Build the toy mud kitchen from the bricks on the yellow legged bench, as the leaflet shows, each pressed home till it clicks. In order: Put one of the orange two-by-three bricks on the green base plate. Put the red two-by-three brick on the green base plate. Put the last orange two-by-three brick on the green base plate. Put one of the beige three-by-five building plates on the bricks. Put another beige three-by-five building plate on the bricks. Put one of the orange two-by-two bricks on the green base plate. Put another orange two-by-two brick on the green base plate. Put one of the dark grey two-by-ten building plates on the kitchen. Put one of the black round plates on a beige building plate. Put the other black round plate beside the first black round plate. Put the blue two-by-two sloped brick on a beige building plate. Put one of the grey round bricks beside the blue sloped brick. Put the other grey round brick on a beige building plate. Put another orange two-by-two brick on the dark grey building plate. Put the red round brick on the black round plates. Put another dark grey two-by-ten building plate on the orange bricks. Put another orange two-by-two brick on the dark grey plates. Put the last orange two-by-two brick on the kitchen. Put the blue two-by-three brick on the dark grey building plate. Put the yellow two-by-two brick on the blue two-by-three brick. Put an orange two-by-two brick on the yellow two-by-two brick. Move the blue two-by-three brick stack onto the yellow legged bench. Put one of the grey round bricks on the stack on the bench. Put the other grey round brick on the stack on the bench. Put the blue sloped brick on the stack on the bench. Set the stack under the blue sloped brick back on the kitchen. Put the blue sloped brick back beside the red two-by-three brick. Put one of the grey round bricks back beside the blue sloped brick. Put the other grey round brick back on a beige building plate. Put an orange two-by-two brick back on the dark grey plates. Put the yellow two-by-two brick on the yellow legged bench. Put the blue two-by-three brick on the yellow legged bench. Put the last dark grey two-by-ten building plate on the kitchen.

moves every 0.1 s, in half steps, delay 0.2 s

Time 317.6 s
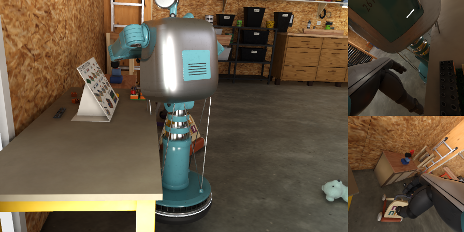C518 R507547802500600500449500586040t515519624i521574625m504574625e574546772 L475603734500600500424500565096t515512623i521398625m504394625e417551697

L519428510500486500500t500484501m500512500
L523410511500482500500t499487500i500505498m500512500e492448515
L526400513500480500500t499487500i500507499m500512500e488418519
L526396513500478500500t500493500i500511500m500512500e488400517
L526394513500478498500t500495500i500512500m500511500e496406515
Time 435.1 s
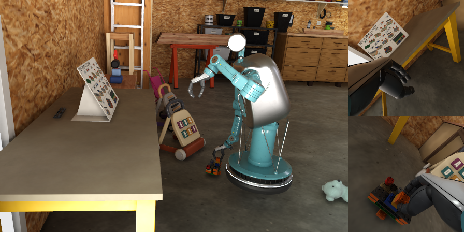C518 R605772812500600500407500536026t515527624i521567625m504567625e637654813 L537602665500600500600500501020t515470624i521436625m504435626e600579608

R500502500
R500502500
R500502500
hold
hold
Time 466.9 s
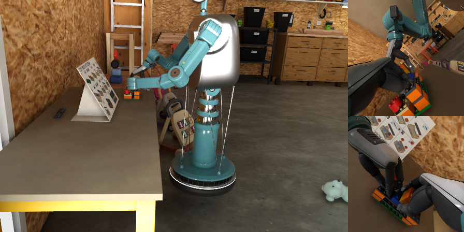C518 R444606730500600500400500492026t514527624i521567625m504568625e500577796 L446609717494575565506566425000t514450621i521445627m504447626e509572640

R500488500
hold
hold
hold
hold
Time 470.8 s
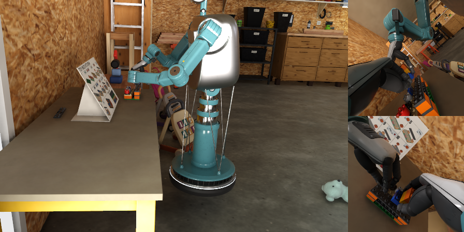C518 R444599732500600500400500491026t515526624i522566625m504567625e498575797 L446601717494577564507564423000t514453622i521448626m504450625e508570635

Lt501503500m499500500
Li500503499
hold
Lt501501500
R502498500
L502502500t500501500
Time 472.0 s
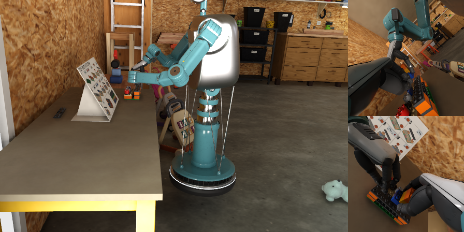C518 R444599732500600500400500491026t515526624i522566625m504567625e498575797 L446601717494577564506564424000t514456622i522449626m503450625e509570635

R456500510500502500500
R439500513
R423500516498502498500e468476500 Lt500501500
R417500518e464472498
R413502521500502500500
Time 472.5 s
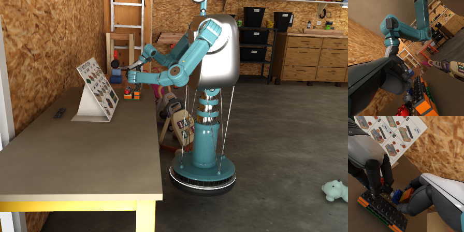C518 R436599734500600500400500492026t515526624i522566625m504567625e495573796 L446601717494577564506564423000t514456622i522449626m504450625e509570635

R413506521500502500500
R415514518
R417524518498502500500
R425538518
R433550516498504502500
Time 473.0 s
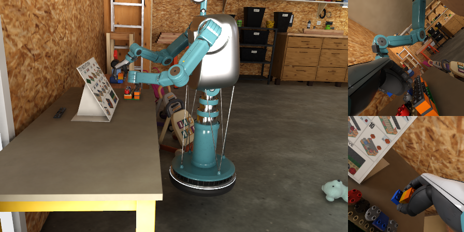C518 R413600739502600500400502494026t515526624i522566625m504567625e486566794 L446601717494577564506564423000t514457622i522449626m504450625e509570635

R446562511
R464568506
R482562503
R492546502
R498530500
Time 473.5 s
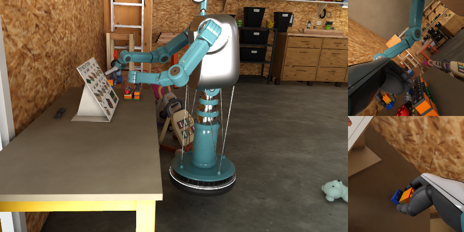C518 R397614743502600499400502496026t515526624i522566625m504567625e481562786 L446601717494577564507564423000t514457622i522449626m504450625e509570635

R500518500
R502510500
R500506500
hold
hold
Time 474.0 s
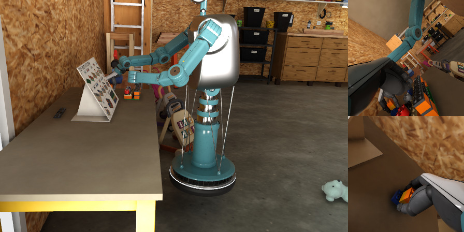C518 R396621743501600499400501496026t515526624i522566625m504567625e482562783 L446601717494577564506564423000t514457622i522449626m504450625e509570635

hold
Rt501515496i499491497m501495498
Rt500499500i500499500m500499500
Ri500501500m500501500
Rt500499500i500502500m499502500
Rt500499500i500502500m500503500
Rt500498500i500503500m500503500
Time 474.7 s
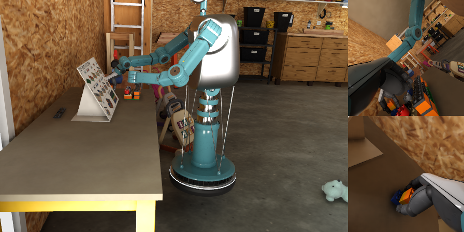C518 R396622743501600499400501496030t515523625i521568625m504569625e482562783 L446601717494577564506564424000t514457622i522449626m504450625e509570635

Rt500491499i500508500m500508500
Rt500490500i500509500m500509500
Rt500493500i500507500
hold
hold
Ri500501500
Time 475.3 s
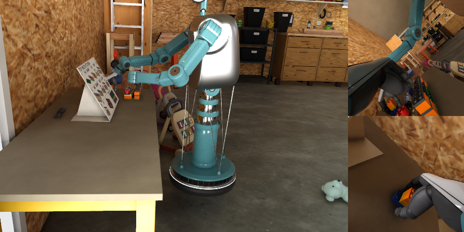C518 R396622743501600499400501496049t515514624i521578625m504578625e482562783 L446601717494577564506564423000t514457622i522449626m504450625e509570635

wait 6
R500494500 L494500506500496500500
R502482500 L485502515500490500500
R502468500 L475502521500484500500t500500501
R500456500 L469504526500478500500
R498448500 L467504528500476500500
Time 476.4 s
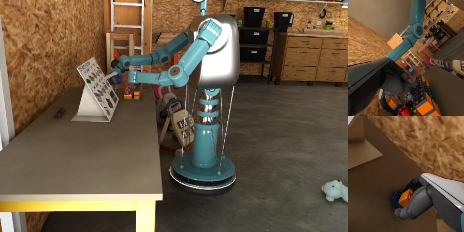C518 R396619743501600499400501496050t515514624i521579625m504579625e482562783 L444602719491577564510564424000t514457622i522449626m504450625e509570636

R500444500e489484517 L468504530500476500500
R500444500e487482515 L465506528500476500500
R500450500 L465506528500476502500
R524460501t501503500i500498500 L469510526500478502500
R568464506t501507500i500496500m500498500 L475512523500480500500
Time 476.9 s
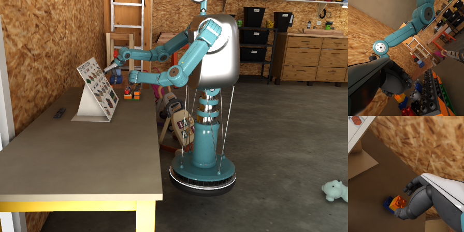C518 R396605743501600499400501496051t515514624i521579625m504579625e480559787 L435603726479577560526564428000t514456623i522449626m504450626e508572641

R597480511502500500500t500502500i500499500m501500500 L483510515500486500500
R597500509502498500500t500499500m500499500
R584514506502498500500
R578516506 L500500500
R566516507
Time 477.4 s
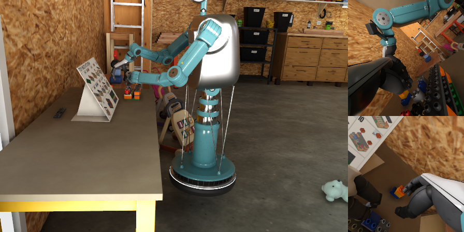C518 R415600745500600499400500495046t515517624i521578625m504579625e487566798 L430605730471577557534564432000t514456623i522449626m504450626e507573646

R548518503
R526516501e513508513
R510510499
Lt500501500
hold
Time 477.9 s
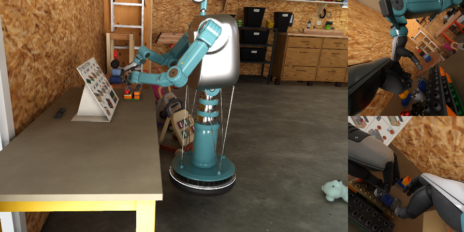C518 R428604746500600500400500495047t515516624i521578625m504578625e496572804 L430605730471577557534564432000t514456623i522449626m504450626e508573646

hold
R500510500t500502500i500499500 L496510502
R500522502500498500500t500506499i500496499m500499500 L494518502500498500500
R500534502t500501500i500499500m501500500 L496520502
R498536502t500506499i500496500m500498500 L500518502
R500530500t500498500i500501500 L500518500
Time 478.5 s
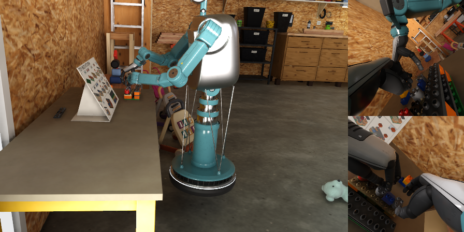C518 R428606746501600500400501495045t515518624i521577625m504578625e497572804 L429607730471577557535564432000t514457622i522449626m504450626e508574647

R500520500i500501500 L500518500
R500512500 L500518500
R500504500 L500522500t500498499i499505498m500503499
L500528500
L502534500t501498500
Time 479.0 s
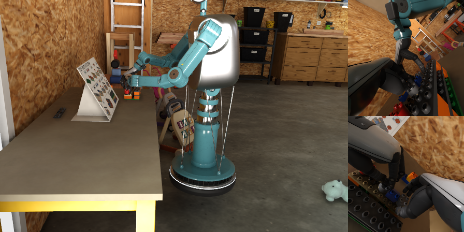C518 R428613746500600500400500494043t515518624i521576625m504576625e499573804 L429610731470576558534565432000t514456622i522449626m504450625e508575650

L502534500i499505498
L502534500
Lt501498500i499506498
Lt502498500
hold
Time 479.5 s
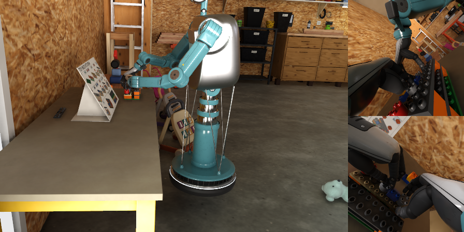C518 R428613746500600500400500494044t515517624i521576625m504576625e499573804 L428610730469575558534566433000t514454622i522448626m504449625e509576651

Lt502498500
R494502500
R492502502
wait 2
R498502500
hold
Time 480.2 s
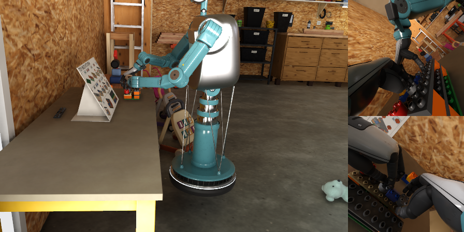C518 R428613746500600500400500494044t515517624i521576625m504576625e498573804 L428610730469575558534566433000t514454622i522448626m504448625e509576651

L504532502
L506532502e500498500
L508532500
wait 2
L504530502
hold
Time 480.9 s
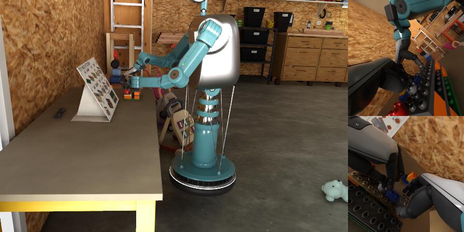C518 R428613746500600500400500494044t515517624i521576625m504576625e499573804 L429610730469575558534566433000t514454622i522448626m504448625e509575650

hold
R498504500t500505500i500495500m500495500
R498506500t500511500i500489500m500490500
Rt500511500i500489500m500489500
Rt500510500i500490500m500490500
Rt500503499i499498499m500500499
Rt501514496i499492497m501498498
Rt503525491i499485494m501494496
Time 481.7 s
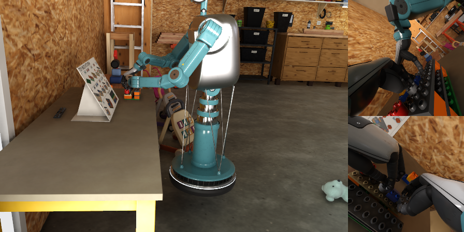C518 R428613746500600500400500494026t515525625i522566626m504566626e499573804 L429610730469575558534566433000t514454622i522448626m504448625e509575650

Rt503526490i499484494m501492497
R496500502t503527490i499482494m500490497
hold
hold
Ri499482494
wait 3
R496496502
R496494502
R496492502
R496490500
R496488500
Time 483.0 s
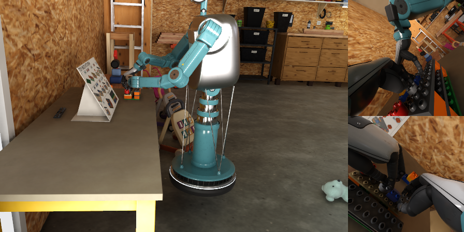C518 R428613746501600500400501494024t515528624i521566625m504566625e499573804 L429610730469575558534566433000t514454622i522448626m504448625e509575650

R496486500
R498488500
hold
hold
hold
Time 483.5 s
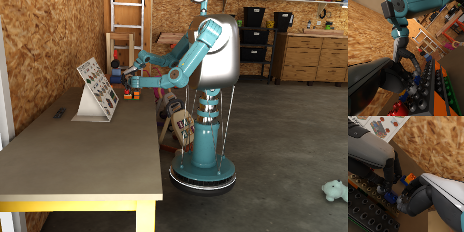C518 R428610746500600500400500494023t515528624i521566625m504566625e498573804 L429610730469575558534566433000t514454622i522448626m504448626e509575650

hold
hold
R500504500
hold
R500504500
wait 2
R496498502 L504520500
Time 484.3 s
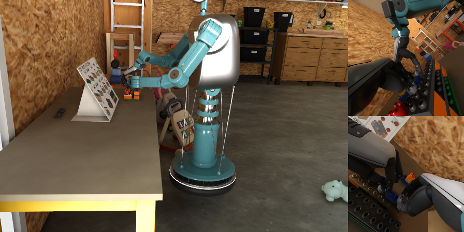C518 R428611746500600500400500494023t515528624i521566625m504566625e498573804 L429610730469575558534566433000t514454622i522448626m504448626e509575650

R494490502 L504510500
R488470503 L500496502
R478452501 L498482500
R454454498502500500500 L498470494
R434470493t502527490 L499468482t502496499m500502498
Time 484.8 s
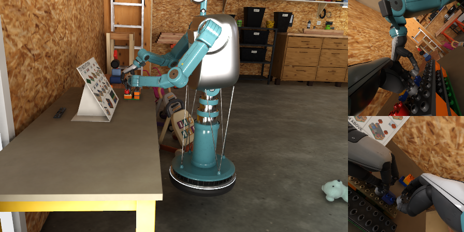C518 R426607746500600500400500494023t515528624i521566625m504566625e497572804 L429609730470576557535564432000t514455623i522449626m504450626e508575648

R421486490502500500500 L500474468i498507497
R417496492502500500500e452464462 L502480454t502494498m501503498
R417502492504500500500 L503488448t502493498i499508497
R423506492 L503494448t503492497i499509496
R446512493 L504498456t503491497i499510496m500504498
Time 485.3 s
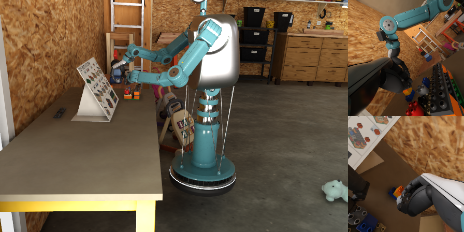C518 R408601745501600502400501494023t515528624i521566625m504566625e486565796 L429602723470577557535564432000t514455623i521449626m504450625e508572641

R468514496 L502500466t501499499i499504498m500502499
R484512499 L503502482t501502500i500503499m499501499
R490506501 L500500494i500503499
R494504500 Li500503499
hold
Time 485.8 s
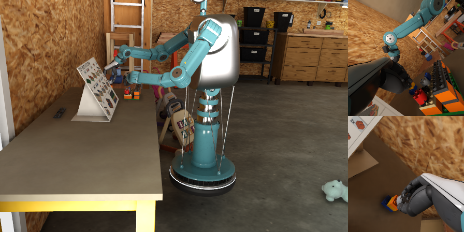C518 R397603744501600503400502494023t515528624i521566625m504566625e479559788 L430602714470577557535564432000t514456623i522448626m504450625e511572635

hold
R500502500
Li500502500m501501500
hold
hold
hold
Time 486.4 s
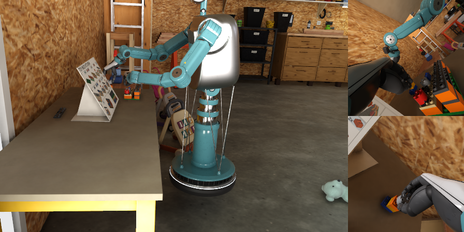C518 R396604744501600503400501494023t515528624i521566625m504566625e479559788 L430602714471577557535564432000t514456623i522448626m504450625e511572635

R500500498 Lm500501499
R502498498
hold
hold
hold
R498508502
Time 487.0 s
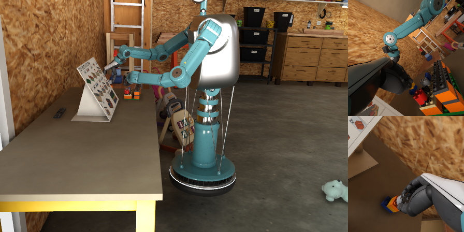C518 R397603743501600503400501494023t515528624i521566625m504566625e479559788 L430602714471577557535564432000t514457623i523449626m504450625e511572635

R498516504
R500514502
R500506500
R500502500
R500504500
R500504500 Lt500500499
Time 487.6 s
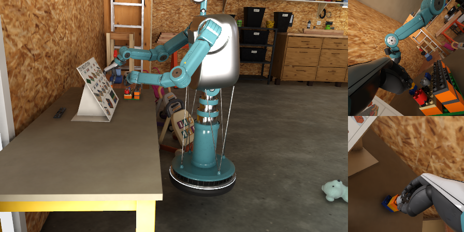C518 R396606744501600503400501494023t515528624i521566625m504566625e480559787 L430602714471577557535564432000t514457623i523449626m504450625e511572635

R500506500
hold
hold
hold
R502504498
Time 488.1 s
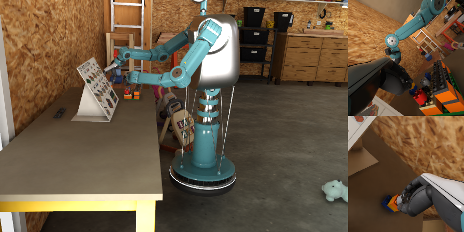C518 R396606744501600503400501494023t514528624i521566625m504566625e480559787 L430602714471577557535564432000t514457622i522449626m504450625e511572635

R502504496502502500500
hold
Lt500499500
hold
hold
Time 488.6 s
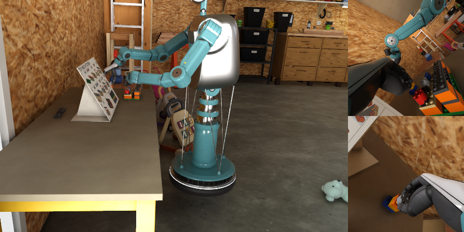C518 R397606743501600503400501495023t514528624i521566625m503567625e480559787 L430602714471577557535564432000t514457622i522449626m504450625e511572635

R500510502
R500516502
R500522502
R500526502
hold
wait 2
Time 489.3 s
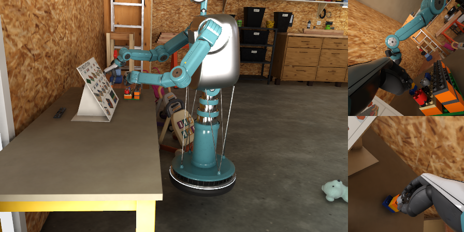C518 R396607743500600503400500495023t514527624i521565625m503566624e480559786 L430602714470577557535564432000t514457622i522449626m504450625e511572635

R502510502t501514497i500492498m501495499 L498504502500510500500t501499500
R502502502t500501500i500500501m500500501 L496506504500520500500
R502502502t500499500i500501500m500501500 L496506506500524500500
R502502500t500499500i500501500m500501500 L498504508500526500500
Rt500499499i500502499m500502499 L498502506500526500500
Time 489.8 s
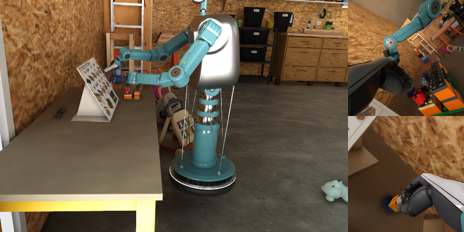C518 R396607743500600504400501495026t514526624i521566625m504567625e480560786 L430603715476577560528564429000t514457623i522449626m504450625e509571637

Rt500498500i500502500m500503500 L498504506500522498500
Rt501491500i500509500m500509500
R500498500m500507500 L500502502500504500500
R500488500t501495500i500506500 L500500500
R500476502m501501500
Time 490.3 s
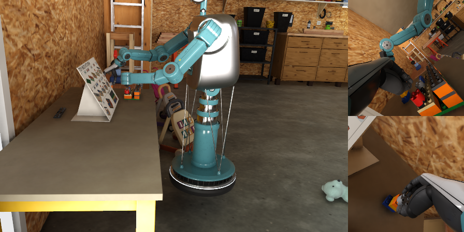C518 R397607744501600504400501495038t514520624i521573625m503574625e480560786 L430604716487576563516564425000t514457623i522449626m504450625e502568643

R500460502
R502450498t500500501
R521458487498500500500
R543474478
R562488469e517520513
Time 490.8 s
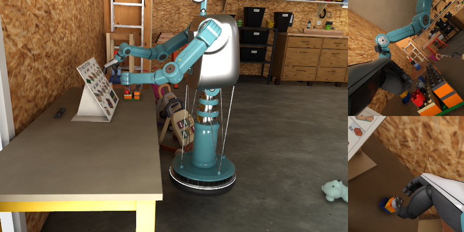C518 R397598743500600503400501495044t515517624i521576625m504576625e479558788 L430603716487576563516565425000t514457623i522449626m504450625e502568643

R570496464498500500500
R576506462
R576514466
R573524470498498500500
R567534478
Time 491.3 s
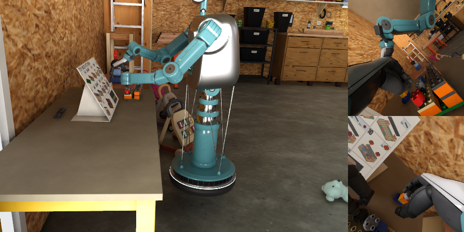C518 R415597734500600502400500495044t515517625i521576625m504576625e484564791 L430603716487576563516565425000t514457623i522449626m504450625e502568643

R551536487498500498500
R534530494
R516518497
R506506500
hold
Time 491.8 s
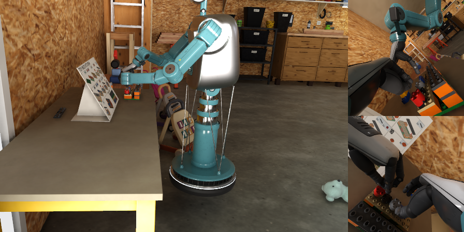C518 R428604730500600500400500495044t515517625i521576625m504576625e492572792 L430603716487576563516565425000t514457623i522449626m504450625e502568643

hold
R500512500 L500508500
R500524500 L500516500
R500532498 L500518500
R500534498 L498516498
R500530500 L500514500
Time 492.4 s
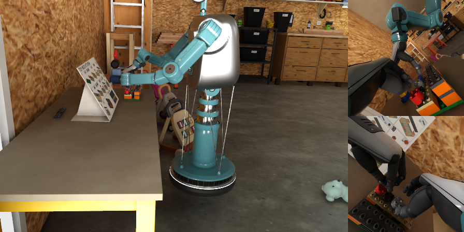C518 R429607730500600500400500495044t515517625i521576625m504576625e493573792 L430605716487576563516565425000t514457623i522449626m504450625e502568644

R500522502 L500514500
R500510500 L502516500498500500500
L504520500t501496499i499505498m500503499
L504524502t502485493i498514493m501507496
L504526502t503479488i497520490m501512494
